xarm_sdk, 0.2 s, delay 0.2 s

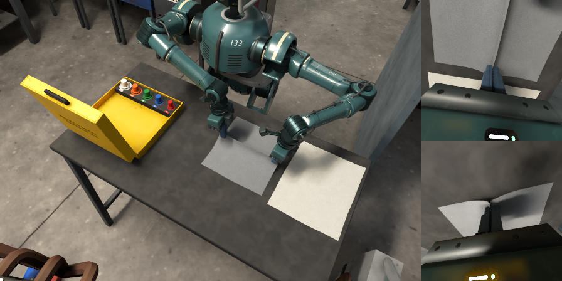R 358 150 43, 2 17 -98, -100 2 -1, 2. L 364 367 42, -1 -16 -99, -100 2 0, 2. Base. Camera 1059 506 1046, -52 -31 -80, -51 86 0
right.set_servo_cartesian([358.4, 149.9, 43.0, -179.2, 10.1, -90.8])
right.set_gripper_position(18)
left.set_servo_cartesian([363.8, 366.7, 42.4, 179.7, -9.4, -91.1])
left.set_gripper_position(18)
base.move(0.0, 0.0, 0.0)

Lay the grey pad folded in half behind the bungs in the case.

right.set_servo_cartesian([359.1, 150.2, 50.4, -179.0, 9.9, -90.8])
right.set_gripper_position(0)
left.set_servo_cartesian([364.5, 366.3, 49.7, 179.9, -9.6, -91.1])
left.set_gripper_position(4)
